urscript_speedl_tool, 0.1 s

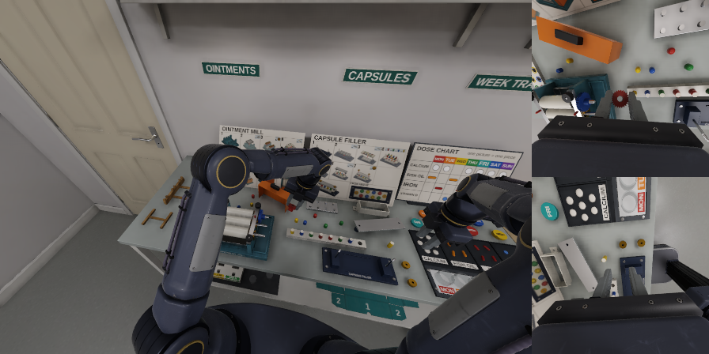R 491 534 274, -1 100 0, -18 0 -98, 31. L 105 568 438, -21 98 3, 90 21 -39, 28. Base. Camera 706, 0 69 72, 100 0 0

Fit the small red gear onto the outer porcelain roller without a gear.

speedl(in_tool([0.004, 0.001, 0.001, 0.00, 0.00, 0.00]), a=5) # right
rq_move(184) # right
speedl(in_tool([-0.181, 0.016, 0.054, 0.74, -0.81, 1.48]), a=5) # left
rq_move(254) # left
set_base([0.000, 0.000, 0.00])
